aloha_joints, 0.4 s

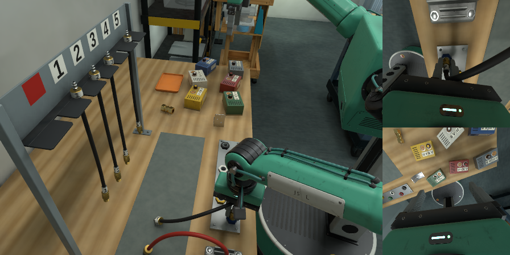R joints 117 25 -93 90 -66 98 -114, 571 -74 1116, 0 0 -100, 0 -100 0, 110. L joints 29 101 -44 120 91 -74 112, 387 526 845, -1 0 -100, 100 -2 -1, 17. Torso joints 540. Camera 380 922 1450, 25 -72 -64, -93 -35 4
[0.508, 1.759, -0.759, 2.092, 1.595, -1.284, 1.953, 0.15, 2.037, 0.437, -1.631, 1.567, -1.148, 1.709, -1.995, 1.00, 0.540]

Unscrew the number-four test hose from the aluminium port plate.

[0.558, 1.750, -0.806, 2.096, 1.580, -1.288, 1.077, 0.27, 2.036, 0.437, -1.631, 1.570, -1.149, 1.707, -1.993, 1.00, 0.541]
